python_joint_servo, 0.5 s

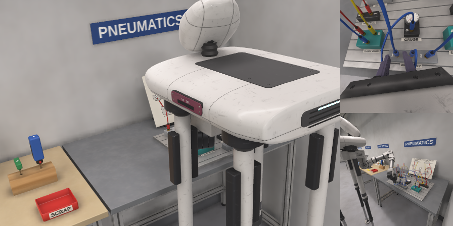R joints 23 109 113 121 104 101 25, 485 -366 80, 68 16 -71, 23 -97 0, 34. Torso joints 678. Base. Camera -717 677 892, 79 -47 -39, -53 -85 -6
arm.servo_j([0.397, 1.897, 1.973, 2.107, 1.823, 1.765, 0.443])
arm.gripper.move(0.034)
torso.move(0.678)
base.move(0.000, 0.000, 0.000)

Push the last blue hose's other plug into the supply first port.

arm.servo_j([0.385, 2.019, 1.752, 2.136, 1.598, 1.849, 0.467])
